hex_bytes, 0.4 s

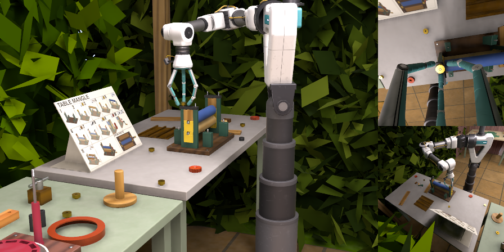R -28 420 2159, 0 100 -1, 88 0 47, 36, tips 0 -24 200, 21 12 199, -21 12 200. Base. Camera 634, 0 24 97, 100 1 0

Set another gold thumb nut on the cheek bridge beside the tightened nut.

7F47F27FB800800800CC1800800800800800800800800800800800800
